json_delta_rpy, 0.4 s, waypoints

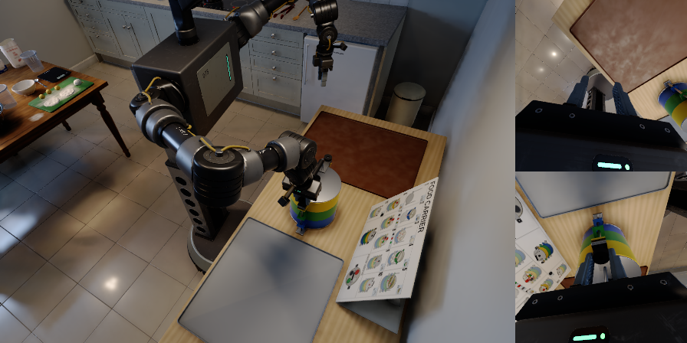R 509 -193 212, 2 21 -98, -100 9 0, 27. L 404 395 292, 0 0 -100, 49 -87 0, 45. Base. Camera 655 -761 1013, -31 59 -75, 91 40 -7

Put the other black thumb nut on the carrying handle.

{"right": {"position": {"x": 0.5, "y": -0.4, "z": -5.2}, "rotation": {"roll": 0.0, "pitch": -0.1, "yaw": -0.1}, "grip": 0.00}}
